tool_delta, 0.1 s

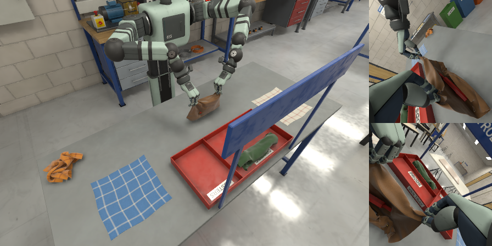R 37 605 723, 2 100 3, 66 1 -75, 0, tips 12 33 104, 18 43 106, 4 43 106, -11 38 102. L 175 618 833, 0 100 1, 69 -1 73, 0, tips 13 -31 105, 18 -42 105, 6 -41 106, -10 -38 102. Base. Camera 770, -1 72 69, 100 1 0

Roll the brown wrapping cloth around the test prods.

R500500500500500500500t504527486i498483492m500492496r500500500 L500500500t503468483i498518491m498510494r500499500 B500500500
